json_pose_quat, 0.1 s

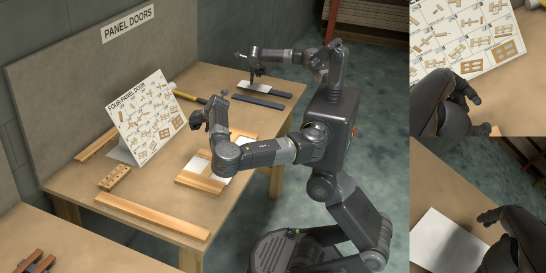R 520 -578 63, 0 -1 -100, 0 -100 1, 96, tips 15 -12 123, 24 105 124, 6 106 125, -10 40 66, -21 39 59. L 514 123 134, 1 -29 -96, -100 1 -1, 17, tips 15 -24 124, 15 -69 125, 6 -43 74, -10 -41 66, -22 -39 59. Base. Camera -138 1437 1100, 36 -74 -57, -90 -44 1
{"right": {"position": [0.520, -0.578, 0.063], "rotation": [0.003, 1.000, 0.001, -0.002], "gripper": 0.096, "thumb": [0.015, -0.012, 0.123], "index": [0.024, 0.105, 0.124], "middle": [0.006, 0.106, 0.125], "ring": [-0.010, 0.040, 0.066], "little": [-0.021, 0.039, 0.059]}, "left": {"position": [0.514, 0.123, 0.134], "rotation": [0.099, 0.695, -0.705, 0.106], "gripper": 0.017, "thumb": [0.015, -0.024, 0.124], "index": [0.015, -0.069, 0.125], "middle": [0.006, -0.043, 0.074], "ring": [-0.010, -0.041, 0.066], "little": [-0.022, -0.039, 0.059]}, "base": [0.000, 0.000, 0.000]}

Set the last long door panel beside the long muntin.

{"right": {"position": [0.521, -0.577, 0.049], "rotation": [0.006, 1.000, 0.001, -0.001], "gripper": 0.095, "thumb": [0.015, -0.013, 0.123], "index": [0.024, 0.105, 0.125]}, "left": {"gripper": 0.016, "little": [-0.021, -0.039, 0.059]}}
